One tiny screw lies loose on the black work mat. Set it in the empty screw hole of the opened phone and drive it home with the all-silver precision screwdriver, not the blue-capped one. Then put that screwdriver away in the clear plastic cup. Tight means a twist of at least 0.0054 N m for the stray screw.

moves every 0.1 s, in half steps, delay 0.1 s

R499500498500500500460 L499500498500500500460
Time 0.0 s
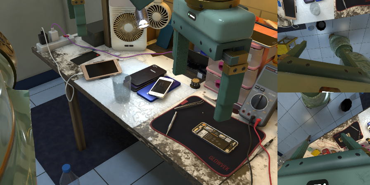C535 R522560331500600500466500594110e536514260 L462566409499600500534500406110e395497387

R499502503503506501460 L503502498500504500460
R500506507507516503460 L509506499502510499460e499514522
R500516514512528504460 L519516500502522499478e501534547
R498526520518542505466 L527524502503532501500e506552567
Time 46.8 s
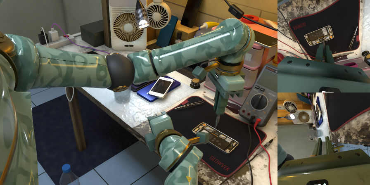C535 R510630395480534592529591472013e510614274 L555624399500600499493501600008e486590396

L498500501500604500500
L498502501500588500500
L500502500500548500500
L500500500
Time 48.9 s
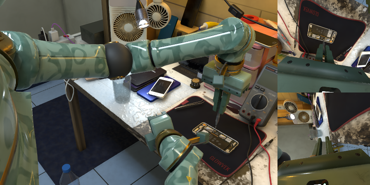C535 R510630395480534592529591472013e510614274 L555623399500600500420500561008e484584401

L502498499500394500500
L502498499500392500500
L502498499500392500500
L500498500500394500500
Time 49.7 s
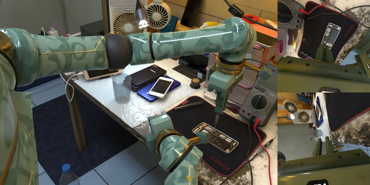C535 R510630395480534592529591472013e510614274 L556623399500600500444500417008e484579404

L498498501500394500500
L499498503500394500500
L498498501502392499500
L498498501500392500500
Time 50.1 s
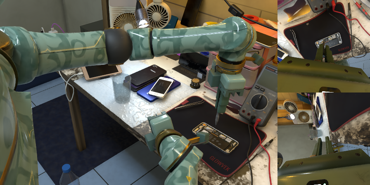C535 R510630395480534592529591472013e510614274 L556623399500600500521500402008e484576405

L497496499499394498500
L498498501500394500500
L497498499500394500500
L499498498500394500500e498494504
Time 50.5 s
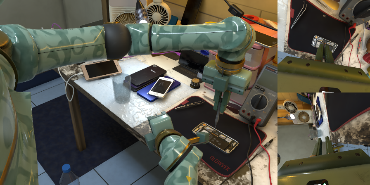C535 R510630395480534592529591472013e510614274 L555623400500600500586500448008e484573407

L497500499500394500500
L498500497502400499500
L499498498502438499500
L499500498500478500500
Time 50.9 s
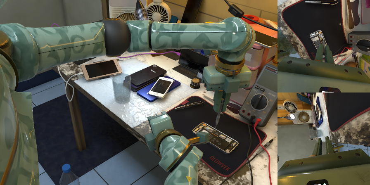C535 R510630395480534592529591472013e510614274 L555623399500600500598500520008e483571408

hold
L498500501
hold
hold
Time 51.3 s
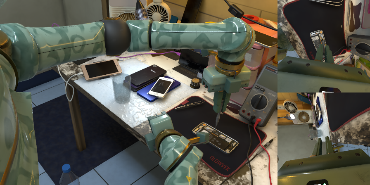C535 R510630395480534592529591472013e510614274 L555624399500600500597500524008e483571408

hold
L499500498
L499502498
L499504498
hold
L500502500500524500500
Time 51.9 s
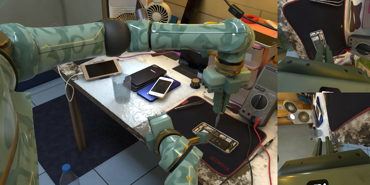C535 R510630395480534592529591472013e510614274 L555624399500600500597500524008e483571408

L500502500500568500500
L500502500500598500500
L499500498500608500500
L499500498500608500500
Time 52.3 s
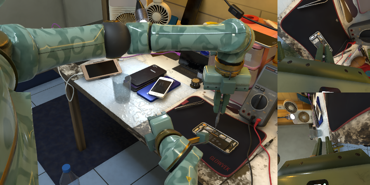C535 R510630395480534592529591472013e510614274 L555624399500600500598500481008e483573407

L499502498500608500500
L501502497501608502500
L501500497501608502500
L500500500498608501500
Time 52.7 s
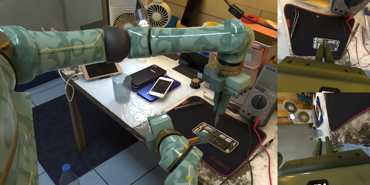C535 R510630395480534592529591472013e510614274 L555624399500600500553500415008e484575406

L500502500498608501500
L499500498500608500500
L498502497502608499500
L499502498500608500500
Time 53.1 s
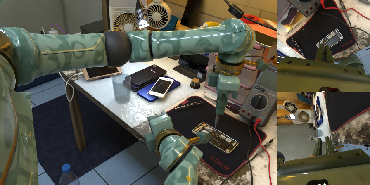C535 R510630395480534592529591472013e510614274 L555624399500600500474500404008e484578405

L497500499500608500500
L497500499500608500500
L498502497501608502500
L499502498501606502500
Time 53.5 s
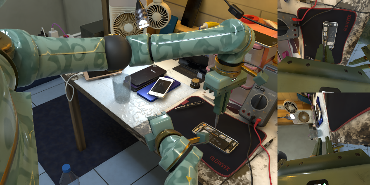C535 R510630395480534592529591472013e510614274 L555624399500600500411500454008e484580404

L497500499500606500500
L497500499500608500500
L497502499500608500500
L497502499500608500500
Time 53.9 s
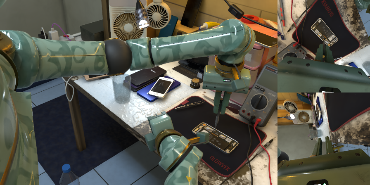C535 R510630395480534592529591472013e510614274 L555624399500600500405500532008e484583403

L497500502498608501500
L497500502498608501500
L498502501500608500500
L498502501500608500500
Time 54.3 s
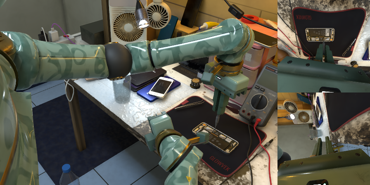C535 R510630395480534592529591472013e510614274 L555624399500600499459501591008e484585401

L498500501500608500500
L498500501500608500500
L500502500501608502500
L500500500501584502500
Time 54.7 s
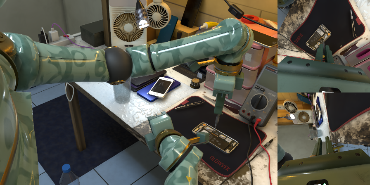C535 R510630395480534592529591472013e510614274 L554624399501600500539500592008e484587400

L498500501500540500500
hold
hold
hold
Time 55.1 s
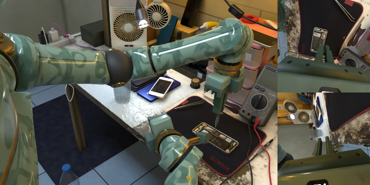C535 R510630395480534592529591472013e510614274 L555624400501600500571500571008e485588399

hold
L499496498
L499494498500492500500
L499494498500454500500
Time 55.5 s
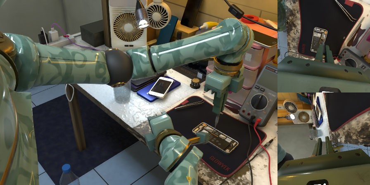C535 R510630395480534592529591472013e510614274 L554624399500600500570500572008e485588399

L499494498500412500500
L501496497500394500500
L501498497500392500500
L501498497500390500500
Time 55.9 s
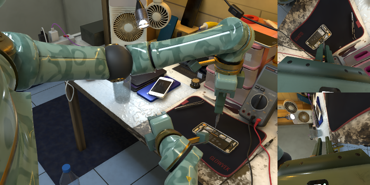C535 R510630395480534592529591472013e510614274 L555623399500600500513500599008e485585401

L502498499500390500500
L499498498500390500500
L500498496502390499500e499494506
L501498497502390499500
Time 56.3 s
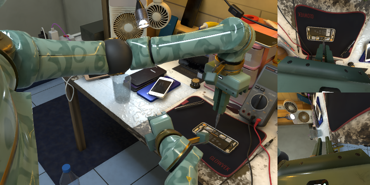C535 R510630395480534592529591472013e510614274 L555623399500600500435500576008e484582403

L500498500500390500500
L500498500500390500500
L502498499500390500500
L502498499500390500500
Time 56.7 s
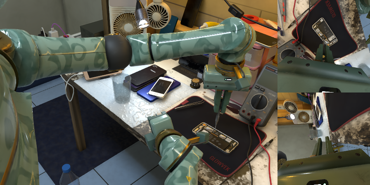C535 R510630395480534592529591472013e510615274 L555623399500600500400500503008e484580404

L501498502500390500500
L501498502500392500500
L498498501499392498500
L500498500500390500500
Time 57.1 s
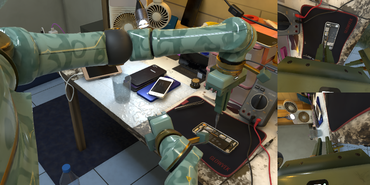C535 R510630395480534592529591472013e510615274 L556623399500600500431500428008e484577405

L500498500500390500500
L500498500500390500500
L498498501500390500500e498494504
L498498501500390500500
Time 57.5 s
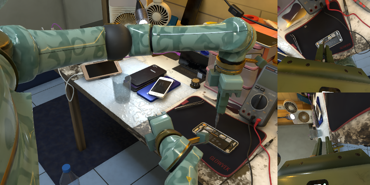C535 R510630395480534592529591472013e510615274 L556623399500600500507500400008e484573407

L498500501500390500500
L497498499502390499500
L497496499502390499500
L497498499499390498500
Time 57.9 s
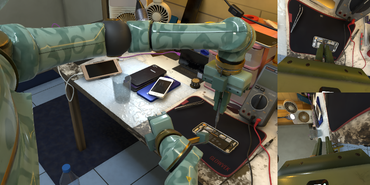C535 R510630395480534592529591472013e510615274 L555623399500600500579500439008e484571408

L497498499499390498500
L497498499500390500500
L497500499500398500500
L499500498500438500500
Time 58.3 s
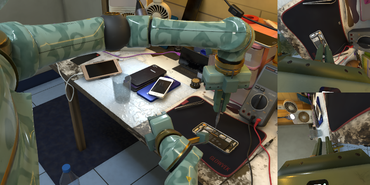C535 R510630395480534592529591472013e510615274 L555623399500600500599500517008e483568409

L499500498500478500500
hold
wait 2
L500500500
L500502500
